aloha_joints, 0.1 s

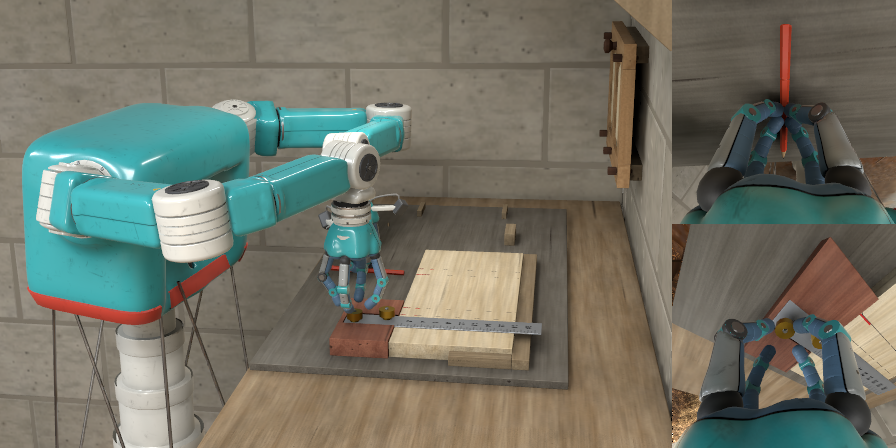R joints 89 50 -68 102 -85 93 -111, 462 -149 74, 0 1 -100, 100 4 0, 33, tips 0 -23 123, 23 0 123, 0 24 123, -23 0 123. L joints 80 50 -66 127 -97 94 52, 370 140 25, 10 1 -100, 76 -65 7, 6, tips 0 9 122, 10 0 123, 0 -10 122, -10 0 122. Torso joints 326. Base. Camera 983 -1556 645, -35 89 -29, 93 35 -3
[1.400, 0.869, -1.150, 2.210, -1.687, 1.636, 0.910, 0.05, 0.000, 0.009, 0.122, 0.010, 0.000, 0.123, 0.000, -0.010, 0.122, -0.010, 0.000, 0.122, 1.561, 0.866, -1.189, 1.774, -1.475, 1.626, -1.942, 0.26, 0.000, -0.023, 0.123, 0.023, 0.000, 0.123, 0.000, 0.024, 0.123, -0.023, 0.000, 0.123, 0.326, 0.000, 0.000, 0.000]

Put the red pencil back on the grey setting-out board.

[1.397, 0.869, -1.153, 2.213, -1.690, 1.634, 0.911, 0.09, 0.000, 0.013, 0.122, 0.013, 0.000, 0.123, 0.000, -0.013, 0.122, -0.014, 0.000, 0.122, 1.616, 0.903, -1.145, 1.780, -1.405, 1.687, -1.943, 0.26, 0.000, -0.023, 0.123, 0.023, 0.000, 0.123, 0.000, 0.023, 0.123, -0.023, 0.000, 0.123, 0.325, 0.000, 0.000, 0.000]
